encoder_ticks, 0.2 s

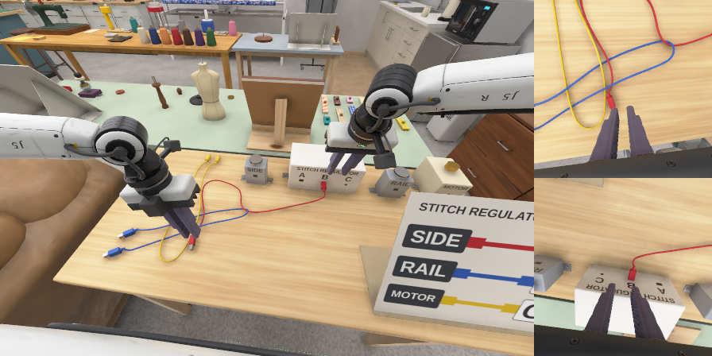R joints 116 31 -121 101 -88 62 -113, 536 -147 971, 30 0 -95, -1 100 0, 28. L joints 113 59 -124 125 -80 67 64, 341 216 911, -8 -14 -99, 8 -99 14, 15. Torso joints 379. Base. Head 6 48. Camera 148 8 1346, 66 7 -74, 11 -99 0
3364,2401,670,3200,1046,2757,764,28,3330,2717,634,3475,1138,2806,2776,15,379,0,0,2048,2117,2595

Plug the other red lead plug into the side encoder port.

3366,2401,673,3206,1051,2760,762,28,3309,2676,621,3473,1130,2845,2867,15,379,0,0,2048,2117,2595
